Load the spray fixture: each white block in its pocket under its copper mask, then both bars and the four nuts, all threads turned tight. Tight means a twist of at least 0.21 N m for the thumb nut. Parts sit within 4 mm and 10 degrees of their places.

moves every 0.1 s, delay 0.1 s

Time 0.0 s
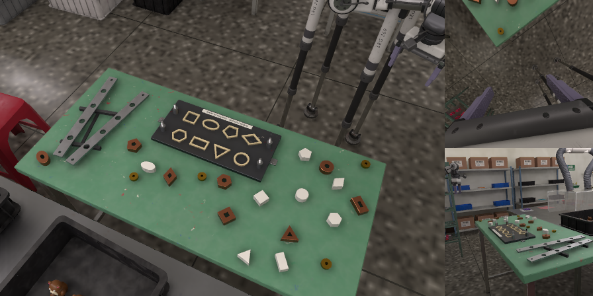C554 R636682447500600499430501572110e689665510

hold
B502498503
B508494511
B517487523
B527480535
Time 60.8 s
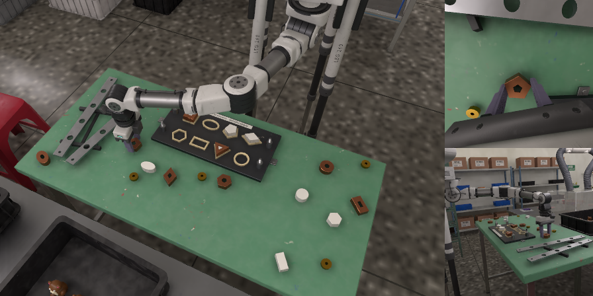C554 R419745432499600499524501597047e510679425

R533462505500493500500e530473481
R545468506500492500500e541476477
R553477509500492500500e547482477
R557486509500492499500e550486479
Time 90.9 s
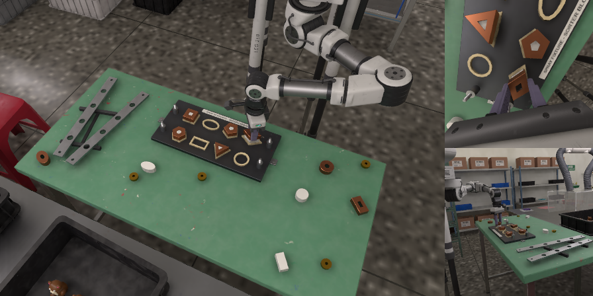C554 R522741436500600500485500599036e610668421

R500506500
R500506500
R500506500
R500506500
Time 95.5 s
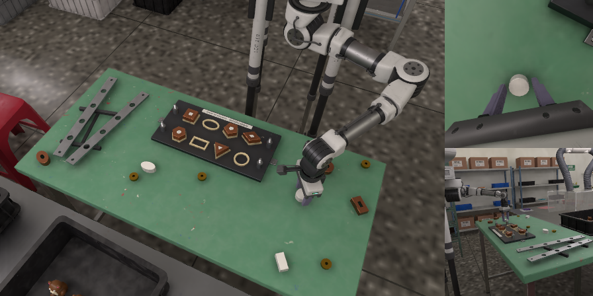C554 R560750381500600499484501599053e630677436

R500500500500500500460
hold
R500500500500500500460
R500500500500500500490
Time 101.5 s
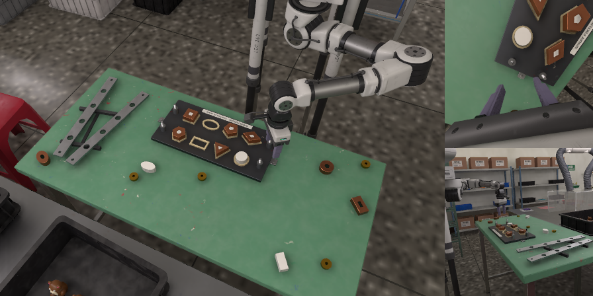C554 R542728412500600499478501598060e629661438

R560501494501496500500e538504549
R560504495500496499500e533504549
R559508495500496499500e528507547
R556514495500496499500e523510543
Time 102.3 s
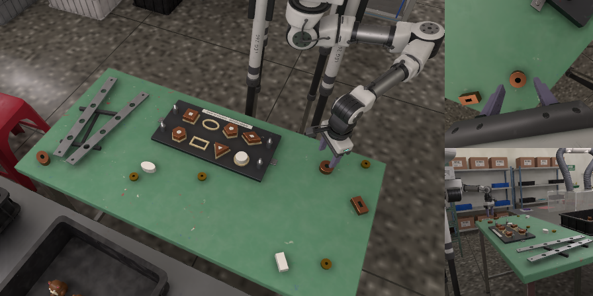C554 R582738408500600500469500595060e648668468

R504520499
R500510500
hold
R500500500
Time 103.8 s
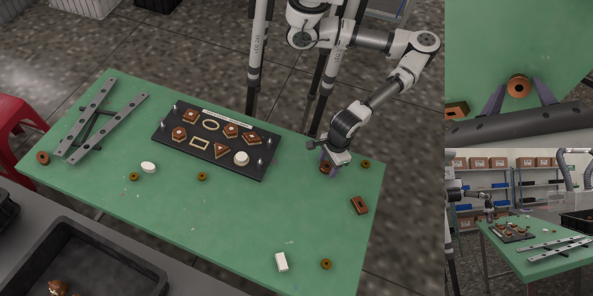C554 R584751407501600500468501595060e649676468

R500500500500500500460
Re500497500
R500500500500500500460
R500500500500500500490
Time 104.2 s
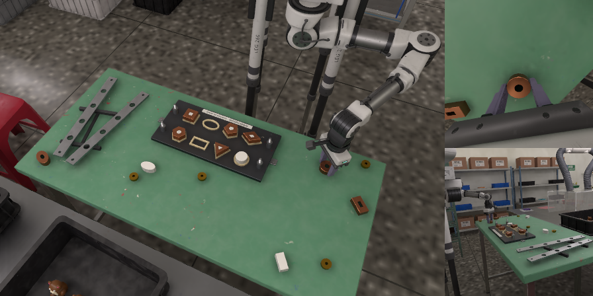C554 R584751407501600499468501595045e649675468

R499500500500500500490
R499500500500500500490
hold
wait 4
R499486500
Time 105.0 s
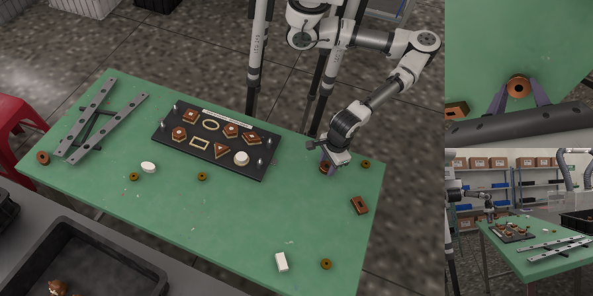C554 R584751407501600500468501595045e649676468

R496472500500501500500
R486460501500503500500e497477495
R473457503500504500500
R459463504500504500500
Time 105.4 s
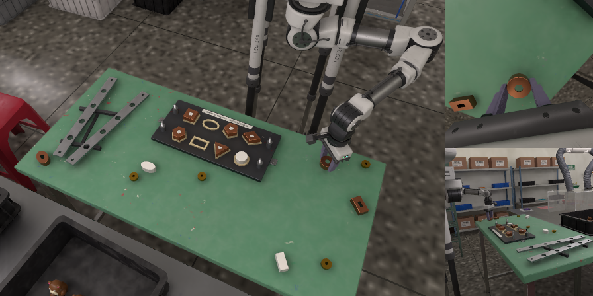C554 R580739408501600499470501595045e648668466

R450473505500503500500
R444483505500503500500e475488455
R442489505500504500500e472490453
R441495506500504501500e466493452
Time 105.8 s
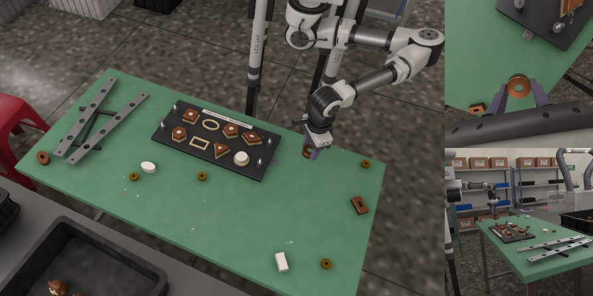C554 R560729410501600499475501597045e638663449

R441499506500504501500e462495453
R440501506500504500500
R441504506500504500500
R443508505500504500500
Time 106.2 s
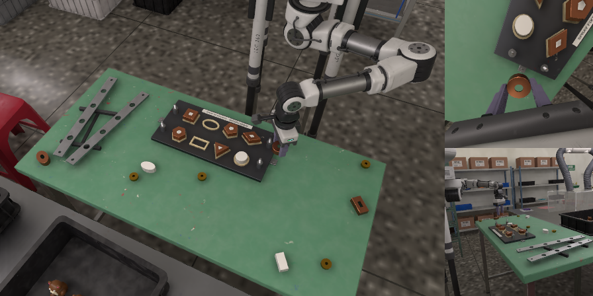C554 R535729412501600499480501598045e621662430

R446512505500504501500e452505465
R455516504e459505473
R468520503500502500500
R482521502
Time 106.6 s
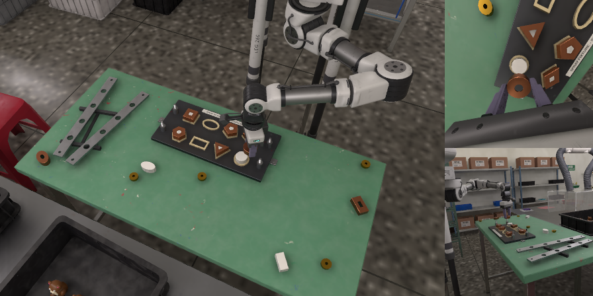C554 R515734414501600499485501599045e603664418

R493518501
R499510500500500501500
hold
R501500500
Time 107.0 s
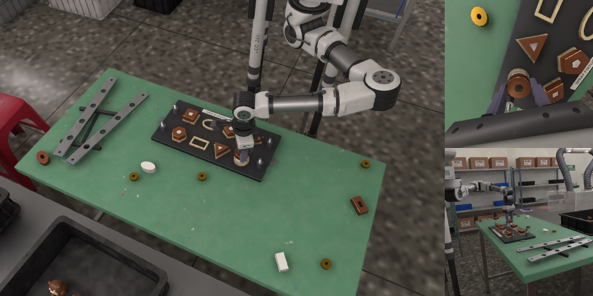C554 R512740415500600499486501599045e602668416

hold
hold
R500501500
R500502500
R500504500
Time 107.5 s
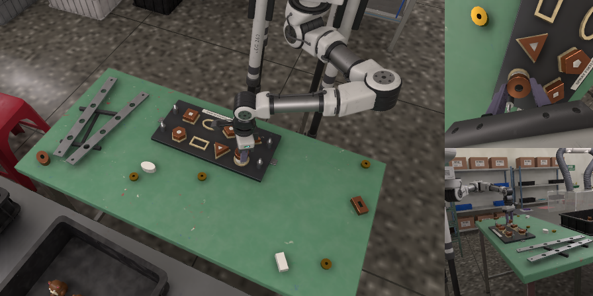C554 R512740415500600499486501599045e602668416

R501505500
R500506500
R500506500
R500506500
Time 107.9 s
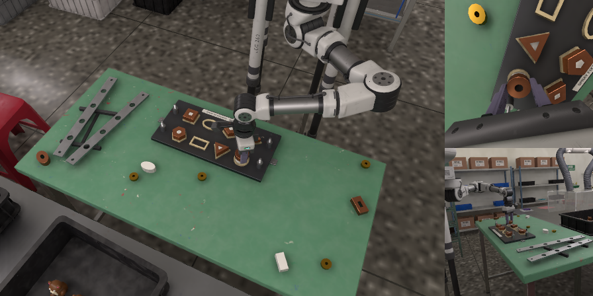C554 R512742415500600499486501599045e602669416

R500506500
R500506500
R500506500
R500504500
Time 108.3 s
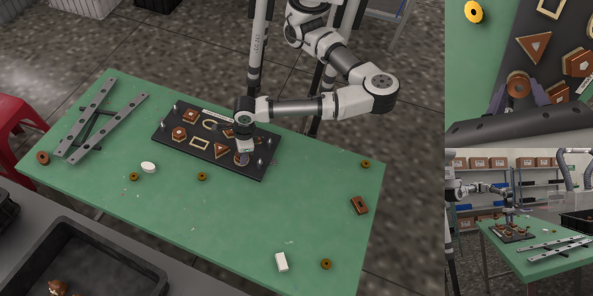C554 R512745415500600499486501599045e601671416

R500502500
hold
hold
R500501500500500500511
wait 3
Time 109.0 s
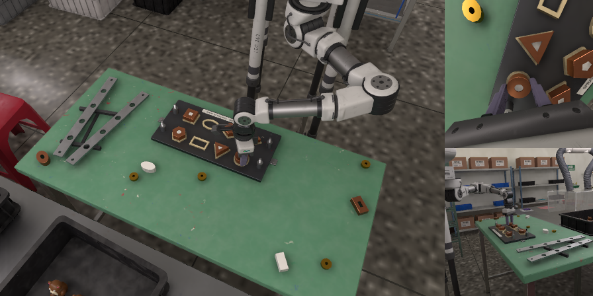C554 R512746415500600499486501599045e601671416

hold
hold
hold
hold
R500487498500500500506e500490501
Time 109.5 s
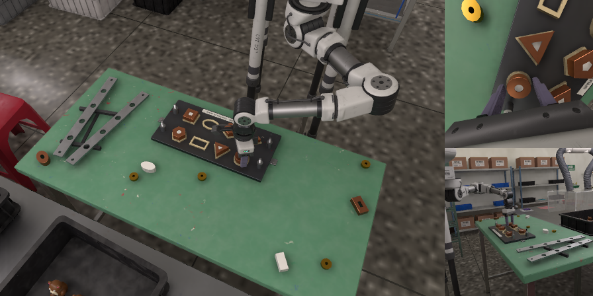C554 R512746415500600499486501599056e601671416

R502475493
R507472476
R513478459
R516485447500499500500e510495506
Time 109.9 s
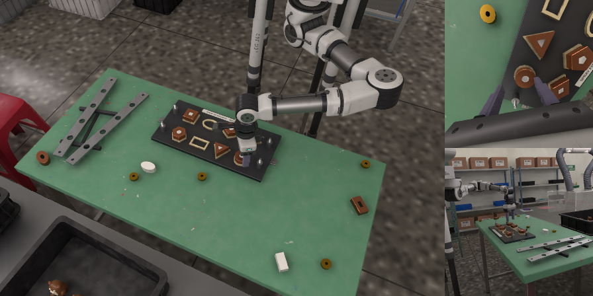C554 R515736406500600499486501599062e604667418

R517490445e506496504
R517495444500499500500e502501501
R517498443500499500500e498505498
R517500443e494505496
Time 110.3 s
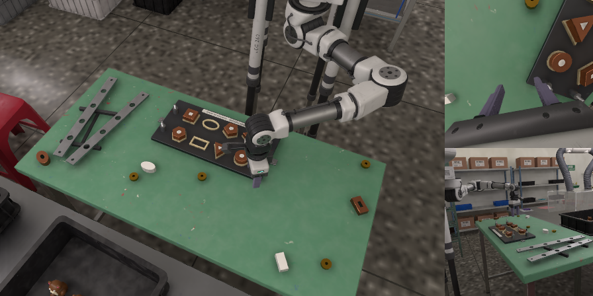C554 R522733383500600500484500599062e605667418

R517501443499499500500e490505494
R517501443e489506494
R517502442499499500500e483507491
R517503442e480509490
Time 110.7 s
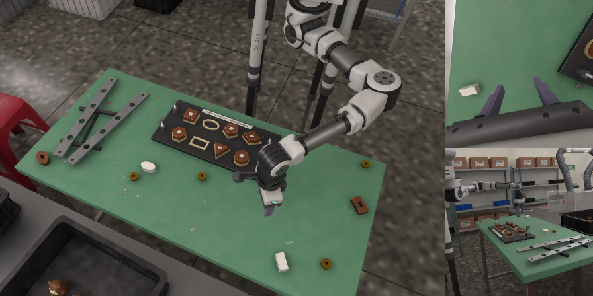C554 R528733360500600500483500599062e600669416

R516504443499499500500e475507489
R516506445
R515509447499499499500
R513513455499499499500
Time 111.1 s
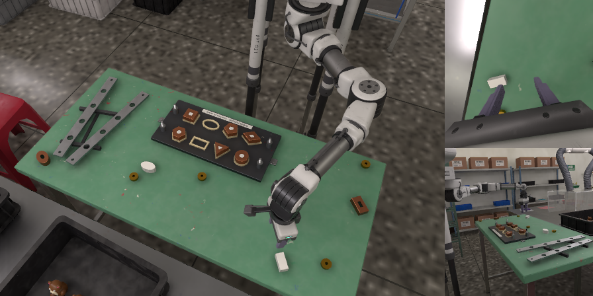C554 R535735338500600500482500598062e589673411

R510517465
R506518480
R502517491
R500511497
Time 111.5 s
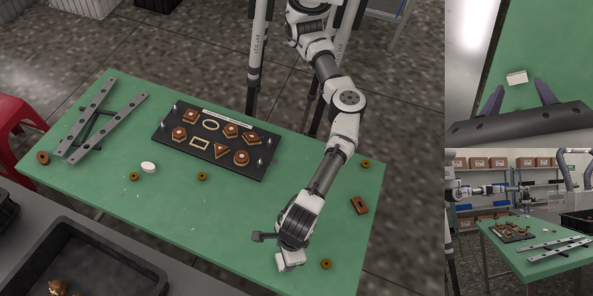C554 R538742328500600499481501598062e580679409

hold
hold
hold
R499506500
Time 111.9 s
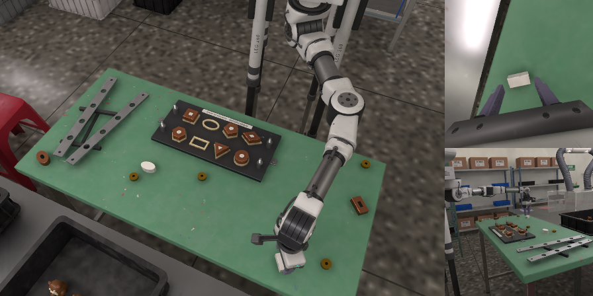C554 R538743328500600499481501598062e580679409

R499513500
R499517501e498504499
R500514500e499505500
R500508500e499502500
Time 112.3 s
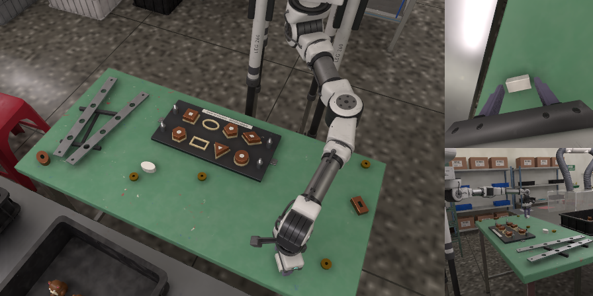C554 R538748328500600499481501598062e579681409

hold
hold
R500500500500500500460
R500500500500500500460
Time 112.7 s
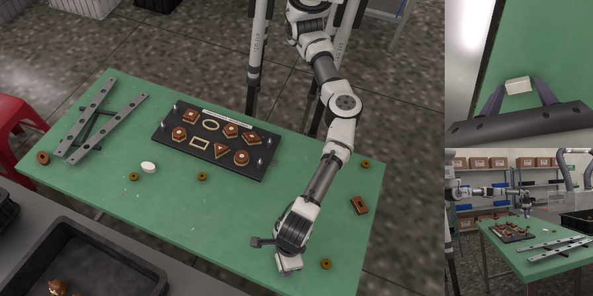C554 R538749328500600499481501598062e579681409

R500500500500500500460
hold
R500500500500500500460
R500500500500500500460
R500500500500500500490
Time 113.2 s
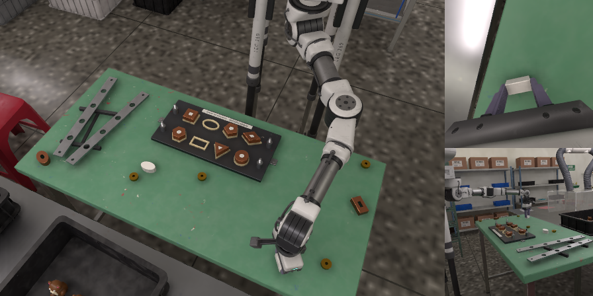C554 R538749328500600499481501598047e579681409

R500500500500500500490
R500500500500500500490
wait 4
R499488502500498500500
R496476507500496500500
R488468519500493500500
R481470532500490500500
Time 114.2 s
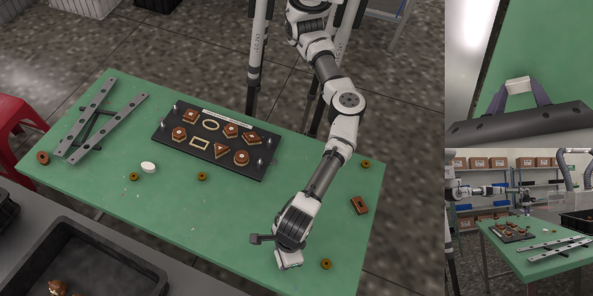C554 R536741331500600498476502597047e583677409

R475476542501488500500e523481507
R472484547501487500500e519482507
R470490550501487500500e515487506
R470494550501488500500e511489505
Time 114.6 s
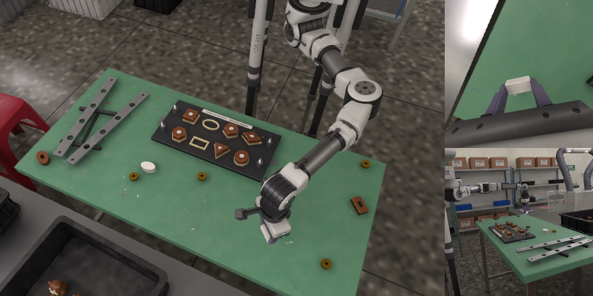C554 R526734347501600498462502592047e589672411

R470497550501488501500
R470499550501487500500
R470500550501487500500
R470500550501488500500e494492499
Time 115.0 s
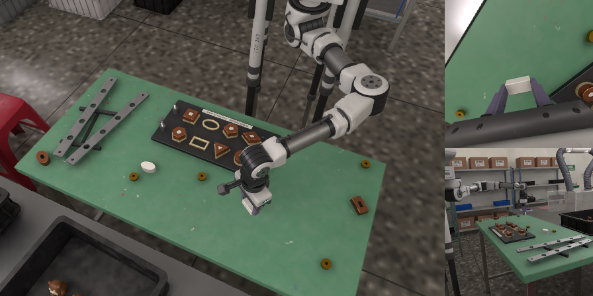C554 R513733369501600499444502583047e592668413

R470500549500488501500
R470499549500488500500
R470500549501488500500
R470500549501488500500e483494496
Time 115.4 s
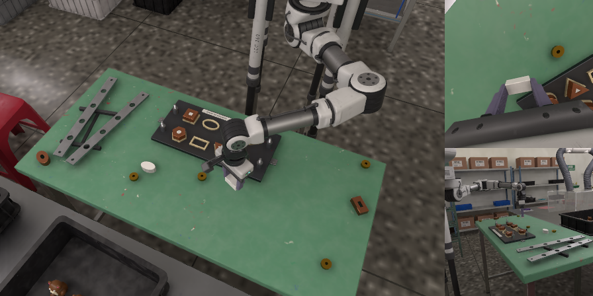C554 R501733389501600499431501573047e588665412

R470500549500487500500e480492496
R470500550500487500500e475495495
R470502550500487500500e473496495
R471504549501488500500e471499495
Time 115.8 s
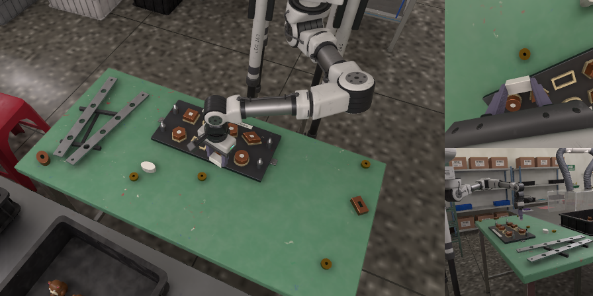C554 R490734407501600499421501561047e581663410

R472506547501488500500e468499496
R473508544500489500500
R478512537500491500500
R483515528500493501500
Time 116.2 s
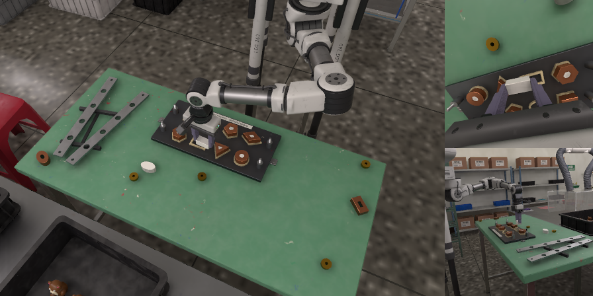C554 R478737428501600499411501546047e565663409

R490516516
R496515507
R499510502
R500504500
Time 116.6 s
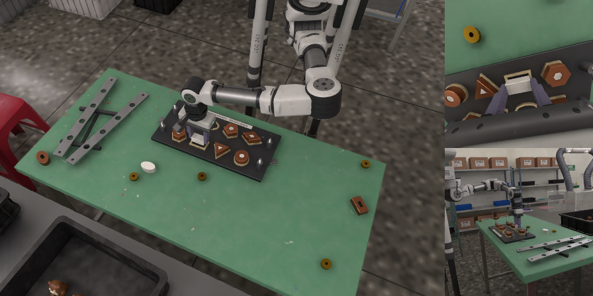C554 R476743432500600499410500543047e561667408

hold
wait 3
R500501500
R500503500
R500505500500499500500
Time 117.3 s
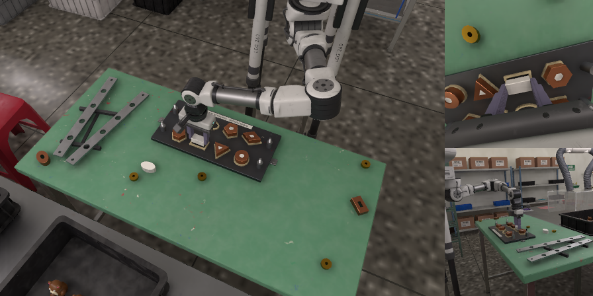C554 R476743432500600499410500543047e561667408

R500506500
R500506500e499499500
R500506500
hold
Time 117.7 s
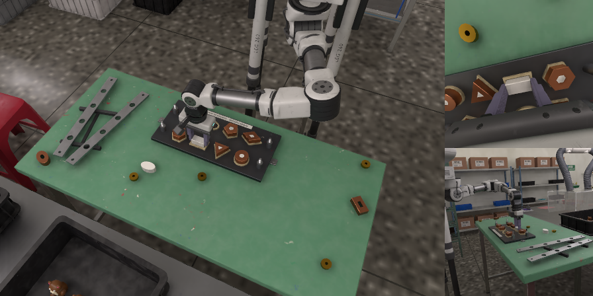C554 R476746432500600499410500543047e561668408

hold
R500501500500500500511
hold
hold
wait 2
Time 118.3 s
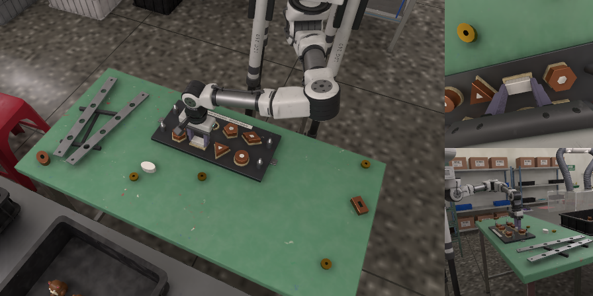C554 R476746432500600499410500543052e561668408

hold
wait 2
R502487499500501500511
R507474496500502500500
R522468489500505500500
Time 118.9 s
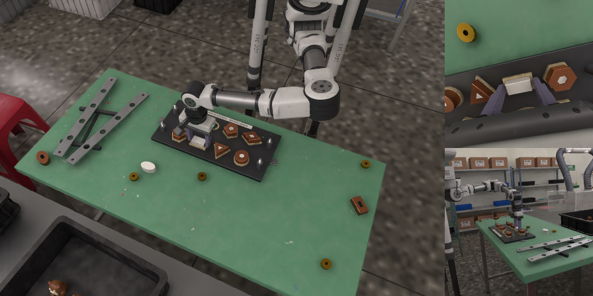C554 R476745432500600499410500543058e561667408

R538473483500508500500e546485505
R550481477500510500500e556487509
R554489476501510500500e559492513
R555494475501510499500e559497516
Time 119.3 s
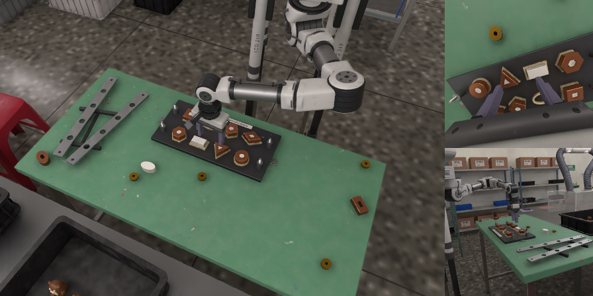C554 R492733424500600499415500553069e584661411

R555497475500510499500e557500519
R555498475500511500500e554503522
R555500474500511500500e552504525
R555500474500510500500e548503528
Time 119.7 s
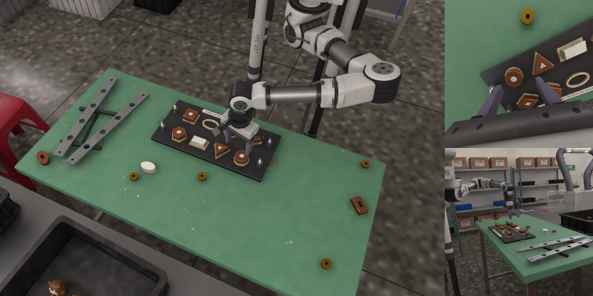C554 R512732415500600499423500564069e602661418

R555501475500510499500e546502530
R555500475500510500500e540502531
R555500475500510500500
R555500475500510500500
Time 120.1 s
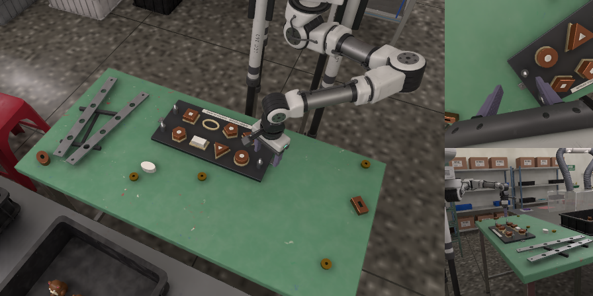C554 R537732403500600500434500575069e625663433

R555500474500511499500e528503529
R555500474499511499500e524502528
R555500474499510499500e521503526
R555501475500510500500e518504524
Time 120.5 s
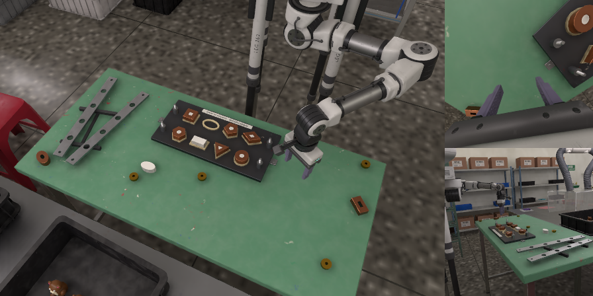C554 R559732393500600499446501584069e635665444

R555501474500511500500
R555503474500511500500
R555504475499510499500e509507513
R554508476499510499500e508506512
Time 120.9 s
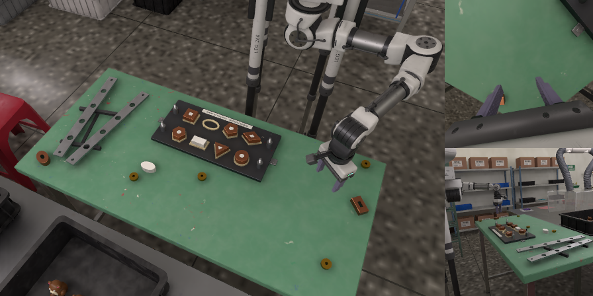C554 R582733382500600500459500591069e641668452

R550511477500510500500e505508507
R541517480500508500500e503512503
R531521485500506499500e502511502
R518521492499504499500
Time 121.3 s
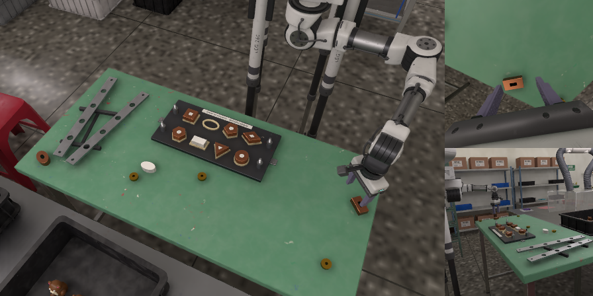C554 R601738373500600500470500595069e642672454

R507518497
R501511499
hold
hold
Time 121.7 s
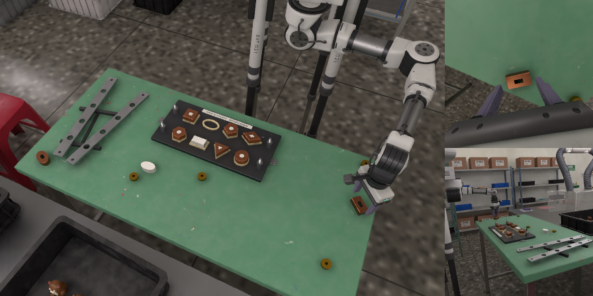C554 R604744372501600499473501596069e643675454

hold
R500506500
R500513500
R500517500
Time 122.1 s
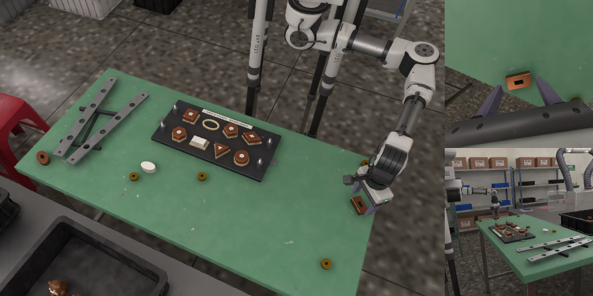C554 R604745372501600499473501596069e643675454

R500515500
R499509500
hold
hold
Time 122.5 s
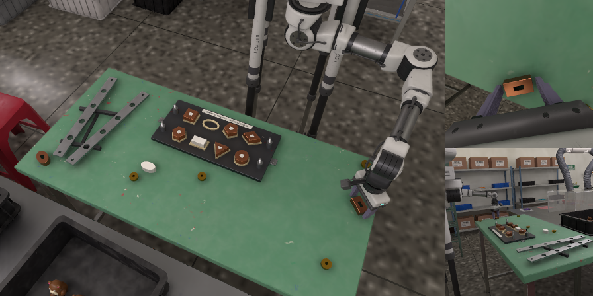C554 R604750372501600499473501596069e642678453

R500500500500500500460
R500500500500500500460
R500500500500500500460
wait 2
R500500500500500500460
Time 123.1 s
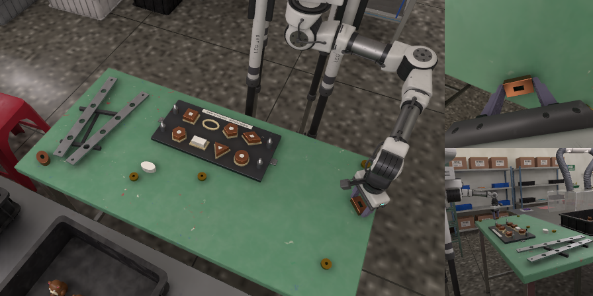C554 R604750372501600499473501596054e642678453

R500500500500500500490
R500500500500500500490
R500500500500500500490
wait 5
R499487500500499500500
R496474502500497500500e500483501
R485463507500494500500
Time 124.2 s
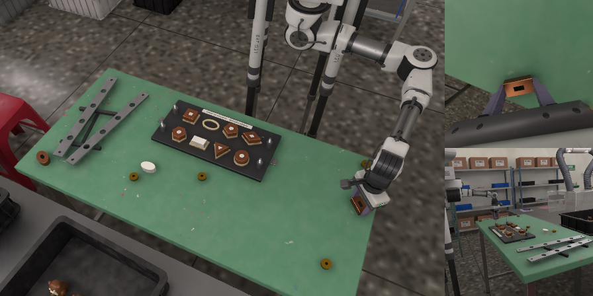C554 R604747372501600499472501596054e643676453

R473462513500492500500
R461468518500491500500
R455477521501491500500e495485494
R450485523501491501500e493486491
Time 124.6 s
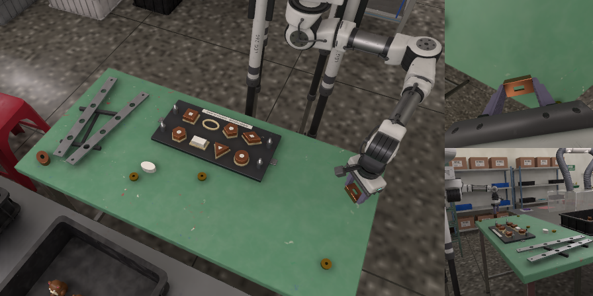C554 R594735376501600498463502593054e642670454

R448490524501491501500e491488488
R448495524500490500500e489491485
R448497524500490500500e487494482
R448499524500490500500e485496479
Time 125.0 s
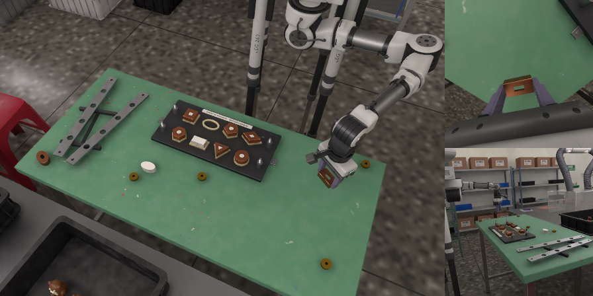C554 R573730386501600499451501587054e638665449

R448499524501491501500e482496477
R448499524500491501500e477495474
R448500524500490500500e476496473
R448500524500490500500e471495471
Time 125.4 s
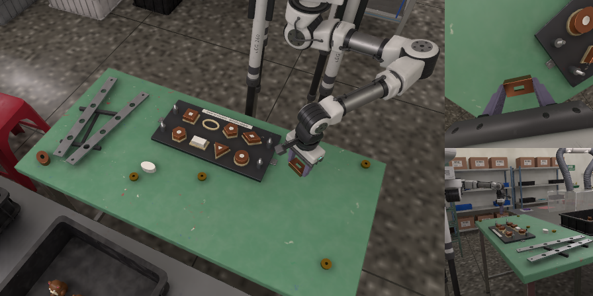C554 R550730397501600499438501579054e628662437

R448500524501491500500e467495470
R448500524500491501500e464495471
R448500524500490501500e460497471
R449500524500490500500e458497472
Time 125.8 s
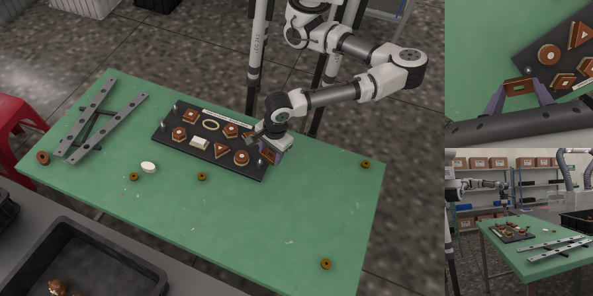C554 R528730407501600499428501570054e614660425

R449500523500490500500e455496474
R448500523500491500500e452496476
R448501524500491500500e448498478
R448502524500490500500e446499481
